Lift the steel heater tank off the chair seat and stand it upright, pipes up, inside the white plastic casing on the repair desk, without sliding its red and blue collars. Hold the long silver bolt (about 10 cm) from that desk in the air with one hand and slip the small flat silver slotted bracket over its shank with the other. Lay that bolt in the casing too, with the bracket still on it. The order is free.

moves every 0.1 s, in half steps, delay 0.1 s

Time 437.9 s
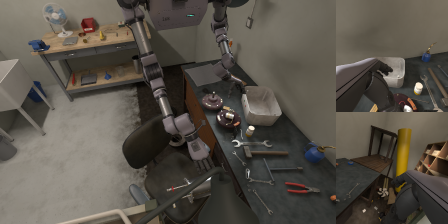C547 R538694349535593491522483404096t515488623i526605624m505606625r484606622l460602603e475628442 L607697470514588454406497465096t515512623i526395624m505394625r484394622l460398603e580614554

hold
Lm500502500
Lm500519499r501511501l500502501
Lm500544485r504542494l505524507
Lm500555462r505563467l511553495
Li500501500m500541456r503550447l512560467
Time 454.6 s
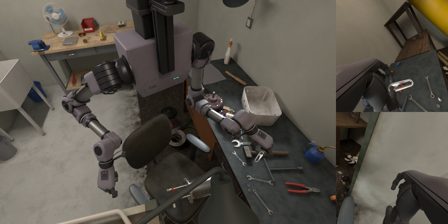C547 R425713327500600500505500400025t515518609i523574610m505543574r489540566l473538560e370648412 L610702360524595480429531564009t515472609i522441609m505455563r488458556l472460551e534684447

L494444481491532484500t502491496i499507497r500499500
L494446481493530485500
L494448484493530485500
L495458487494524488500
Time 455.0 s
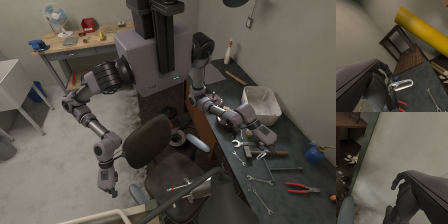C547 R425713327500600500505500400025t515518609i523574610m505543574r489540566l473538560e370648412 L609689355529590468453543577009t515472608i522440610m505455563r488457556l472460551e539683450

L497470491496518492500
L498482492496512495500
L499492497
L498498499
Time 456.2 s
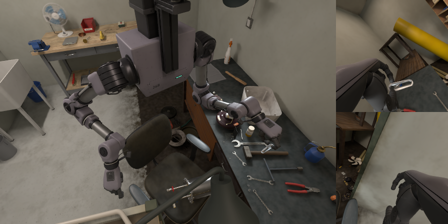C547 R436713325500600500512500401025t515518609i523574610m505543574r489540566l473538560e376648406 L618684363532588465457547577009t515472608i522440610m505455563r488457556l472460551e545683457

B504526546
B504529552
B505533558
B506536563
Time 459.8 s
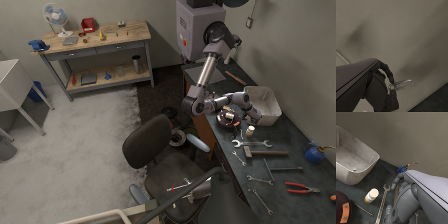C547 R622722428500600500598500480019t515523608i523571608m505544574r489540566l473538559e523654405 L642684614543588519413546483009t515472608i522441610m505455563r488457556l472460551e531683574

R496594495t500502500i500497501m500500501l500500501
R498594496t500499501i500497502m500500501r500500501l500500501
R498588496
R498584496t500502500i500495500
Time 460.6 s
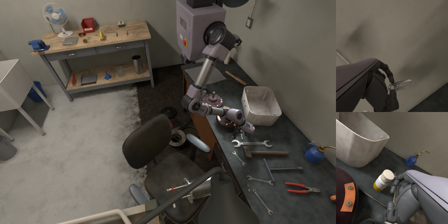C547 R621753427500600500598500480009t515529608i522563609m505544574r489540566l473538560e525667422 L642684613543588519413546483009t515472608i522441610m505455563r488457556l472460551e531683574

Rt500500501i500501500m500500501r500499500l500499500
Rt500501500i500499500m500500501r500500501l500499500
R500502500t499498502i500505503l500500501
R500522500i500502501
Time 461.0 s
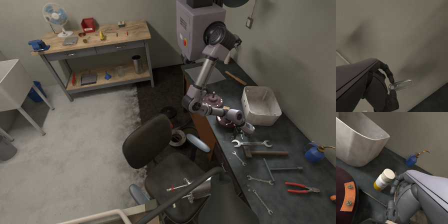C547 R621753427500600500598500480006t516531608i522561609m505544574r489540566l473537559e525667423 L642684613543588519413546483009t515472608i522441610m505455563r488457556l472460551e531683574

R503542499
R504550501500498500500
R503550499
R500538500
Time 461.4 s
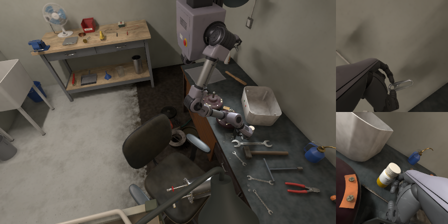C547 R622763427500600500598500481008t515530609i522563609m505544574r489540566l473537560e529671427 L642684614543588519413546483009t515472608i522441610m505455563r488457556l472460551e531683574

R500528500
R500522500
R500520500
hold
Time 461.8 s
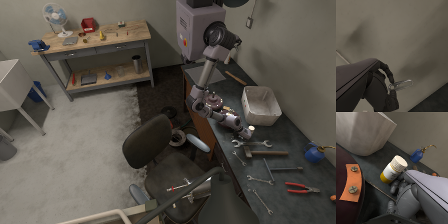C547 R622768427500600500598500481008t515530608i522563609m505544574r489540566l473537560e532673429 L642684613543588519413546483009t515472608i522441610m505455563r488457556l472460551e531683574

hold
Rt501500501
hold
Rt501502501i500499501
R500504500t501505501i500496501
hold
Rt500504500i499495500
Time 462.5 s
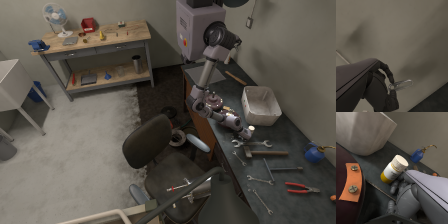C547 R622768427500600500598500481005t515532608i522561610m505544574r489540566l473537560e532673429 L642684613543588519413546483009t515472608i522441610m505455563r488457556l472460551e531683574

Rt500503500i500495500
Ri500495500
Ri500495500
Rt500503500i500495500
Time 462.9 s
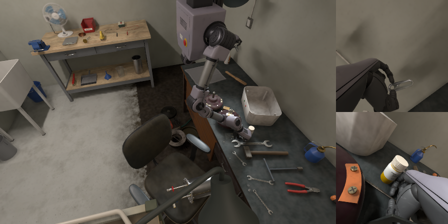C547 R622768427500600500598500481000t516535608i522555609m505544574r489540566l473537560e532673429 L642684613543588519413547483009t515472608i522441610m505455563r488457556l472460551e531683574

Rt500503500i500495500
Rt500501500i500500501
Rt500501499i500498499m500500499r500500499
Rt501504498i500496497m500500497r500500497l500500498
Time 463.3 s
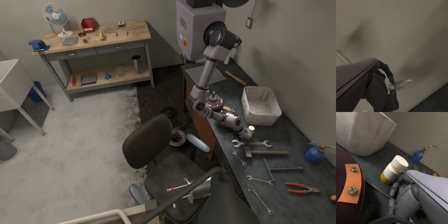C547 R622768427500600500598500481000t516536608i521553609m505544574r489540566l473537560e532673429 L643684613543588519413547483009t515472608i522441610m505455563r488457556l472460551e531683574

Rt501506497i500494496
Rm500500497r500500497l500500497
R498502499t501506498m500500497r500500497
R498494496m500500497r500500497l500500498
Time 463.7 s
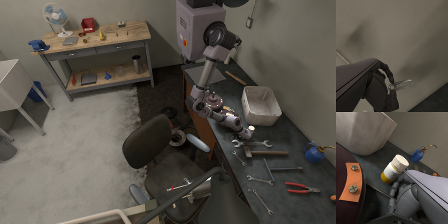C547 R622768427500600500598500481000t516537607i521552608m505544570r489540562l473537557e532673429 L642684613543588519413546483009t515472608i522441610m505455563r488457556l472460551e531683574

R497484493m500500497r500500497l500500498
R498478492
R500476493i499494498m500500497r500501497l500500498
R499466494
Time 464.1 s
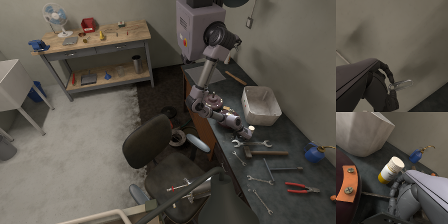C547 R622764425500600500598500481000t515538607i521552608m505544567r489541559l473537554e530671426 L642684613543588519413546483009t515472608i522441610m505455563r488457556l472460551e531683574

R497450493t501503499i500496498m500500497r500501498l500501498
R498430492t501503499i500498498m500501499r500501500
R500412493
R501398496i500497499m500500502r500500502l500501501
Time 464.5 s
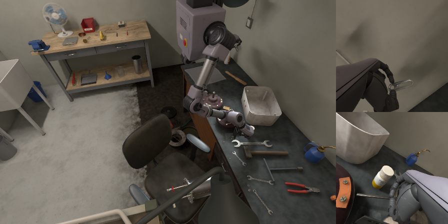C547 R621750424500600500598500481000t515537607i521552609m505544565r488542558l473538552e525665418 L642684614543588519413546483009t515472608i522441610m505455563r488457556l472460551e531683574

R503394499503500499500
R511400515507496497500
R524414536512494496500
R536436561518492495500
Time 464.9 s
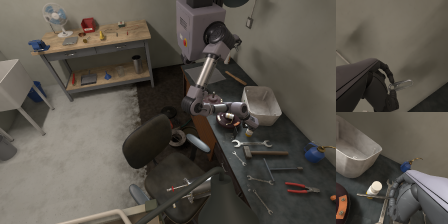C547 R624729428502600505599499483000t515537608i521551609m505544566r488542559l473539554e525655406 L642684613543588519413546483009t515472608i522441610m505455563r488457556l472460551e531683574

R544460577522490493500 L501500498
R549480587526488491500 L502500490497506498500
R551490589526488491500 L507500476492514494500
R552492590526488491500 L510502461488522492500
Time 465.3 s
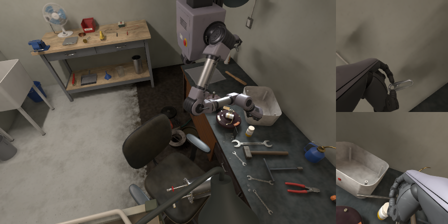C547 R632723443506598520599496490000t515537608i521551609m505544566r488542559l473539554e527662412 L643684612545588517413547485009t515472608i522441610m505455563r488457556l472460551e531683573

R552492590526488491500 L514504451485526490500
R550494586526488491500 L515504447484528489500
R551496589526488491500 L514504444482530487500
R551494589525488493500 L514504444482530487500
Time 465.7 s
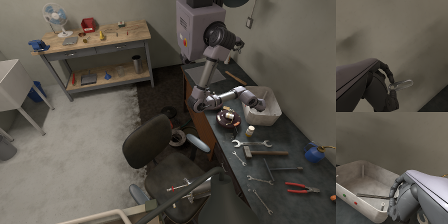C547 R645721466510591540599490498000t515537608i521551609m505544566r488542559l473539554e536675432 L647685599554584496416554498009t515472608i522441610m505455563r488457556l472460551e529683575

R552494590526488491500 L515506443482532487500
R552494587526488491500 L517506444482532487500
R551496589526488491500 L517504444482532487500
R552496587526488491500 L517504444482530487500
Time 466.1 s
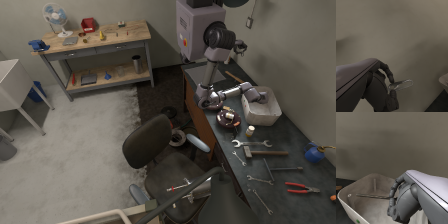C547 R656720486511581557598483505000t515537608i521551609m505544566r488542559l473539554e546681446 L650685586558577473422562509009t515472608i522441610m505455563r488457556l472460551e529682579

R552496587526488491500 L518506442482532487500
R550496586525488493500 L519506445482532487500
R552496590525488493500 L520506443482532487500
R552496587526488491500 L525510442484530489500
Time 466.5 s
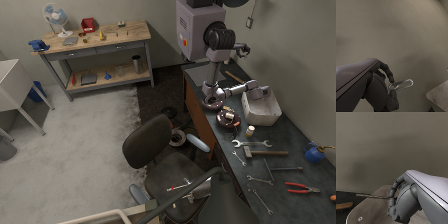C547 R667718506509568572596476511000t515537608i521551609m505544566r488542559l473539554e559684457 L655686573556567451431570517009t515472608i522441610m505455563r488457556l472460551e534682581

R553496585526488491500 L531518438482528490500
R552498587525488493500t502504499i500496498m500500501r500500501l500500501 L537524443486522493500
R552498587525490493500 L541532451492514494500
R547498579522490493500 L543536459497508498500
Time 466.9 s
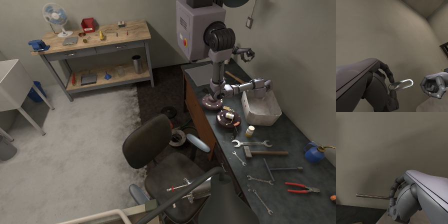C547 R678717526506553584594467514000t515537608i521551609m505544567r488542560l473539554e575682465 L662691561551559437438576520009t515472608i522441610m505455563r488457556l472460551e546682577

R543500571520490492500 L541540465
R534500556516492494500 L537532475
R524502539511496498500 L528526481
R512504518 L514514487
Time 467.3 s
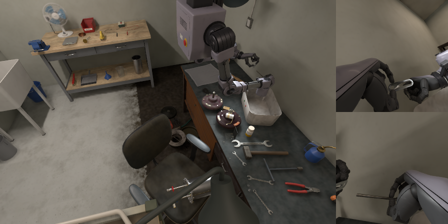C547 R685715539503542591591462515000t515537608i521551610m505544567r488542560l473539555e589678470 L670698554550558436439576521009t515472608i522441610m505455563r488457556l472460551e555681572

R502502504 Lt501492498
R498502499500500500500 L499502502
hold
hold
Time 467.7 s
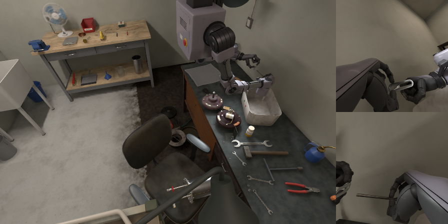C547 R686716540503542591591462514000t515537608i521551610m505544567r488542560l473539555e590678470 L670699554550558436439576521009t515473609i522442610m505455563r488457556l472460551e555681572

L493510485502504490500
L489520470506508480500
L494522469505506482500
L503518478502504490500
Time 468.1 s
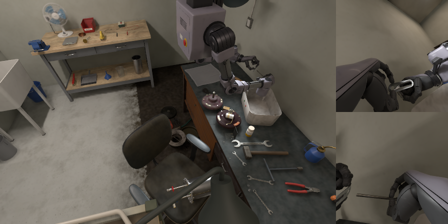C547 R686716539503542591591462514000t515537608i521551610m505544567r488542560l473539555e590678470 L669702549554555436448581526009t515473610i522442610m505455563r488457556l472460551e555681570

L505510489
hold
hold
hold
L506502499
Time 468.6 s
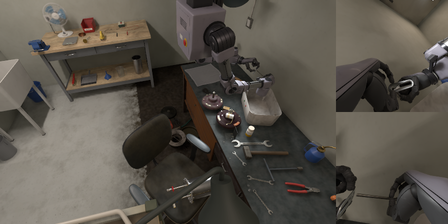C547 R686716539503542591591462514000t515537608i521551610m505544567r488542560l473539555e590678470 L670703548554554436449582526009t515473610i522442610m505455563r488457556l472460551e556681570

L507504497
L509506494
L510508492t502491496
L516510491
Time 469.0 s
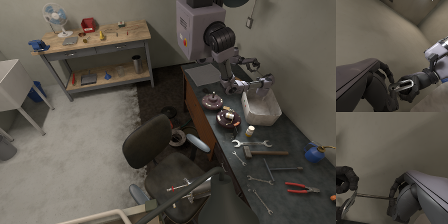C547 R686716539503542591591462514000t515537608i521551610m505544567r488542560l473539555e590678470 L671704547554554436449582526009t515473610i522442610m505455563r488457556l472460551e558680570

L521514488
L526518484
L527522482
L529520483
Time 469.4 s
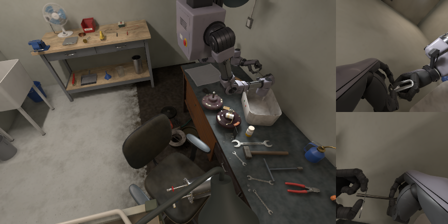C547 R686716539503542591591462514000t515537608i521551610m505544567r488542560l473539555e590678470 L675707545554554435449582526009t515473609i522442610m505455563r488457556l472460551e563678569

L525518485
L514512490
L505504496
hold
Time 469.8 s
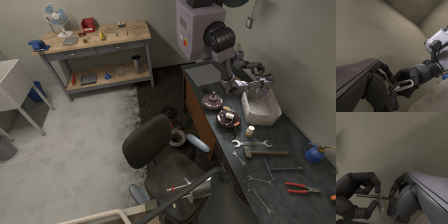C547 R686716539503542591591462514000t515537608i521551610m505544567r488542560l473539555e590678470 L680711542554554435449582526009t515473609i522442610m505455563r488457556l472460551e570676569

hold
Lt502493497i500505498
Lt501498499i500502499
Lt500501500i500499500
